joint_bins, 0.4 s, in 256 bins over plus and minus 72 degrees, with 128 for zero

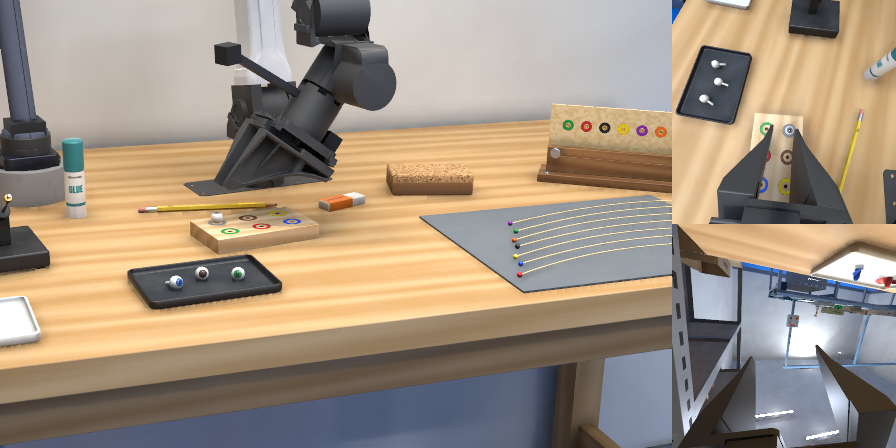R joints 0 -49 169 -20 86 -19, 356 -301 122, 98 8 -18, -13 94 -31, 75. L joints -1 -10 140 49 53 84, 266 167 74, 4 -61 -79, -99 5 -10, 26. Camera 1416 -319 421, -84 46 -31, 47 88 2

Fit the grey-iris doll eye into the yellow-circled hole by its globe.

128 128 128 128 128 128 255 131 131 130 126 128 135 90
